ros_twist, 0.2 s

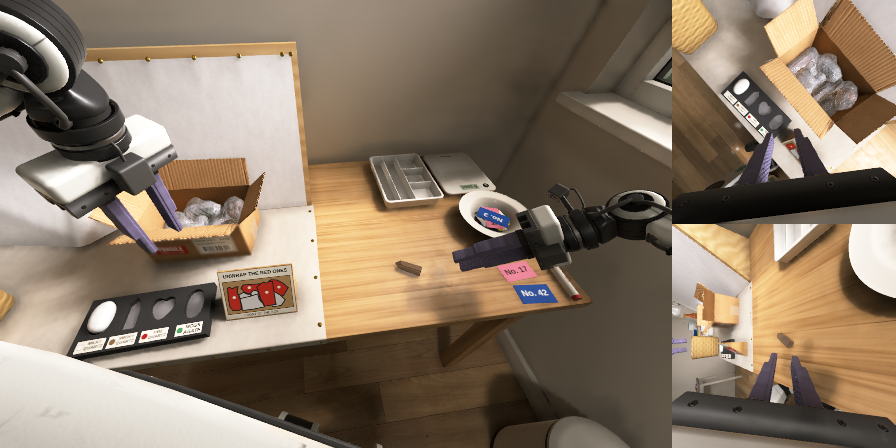R 501 -162 86, -9 76 -65, 8 -64 -76, 26. L 320 356 225, 3 15 -99, 98 -19 0, 38. Base. Head 15 48. Camera 146 21 529, 65 17 -74, 26 -97 0

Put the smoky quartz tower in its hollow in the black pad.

right_twist: {linear: {x: 0.000, y: 0.000, z: 0.000}, angular: {x: 0.00, y: 0.00, z: 0.00}}
right_gripper: {position: 0.026}
left_twist: {linear: {x: 0.124, y: -0.310, z: -0.045}, angular: {x: -0.13, y: 0.03, z: 0.04}}
left_gripper: {position: 0.038}
cmd_vel: {linear: {x: 0.000, y: 0.000}, angular: {z: 0.00}}
head: {pan: 0.00, tilt: 0.00}
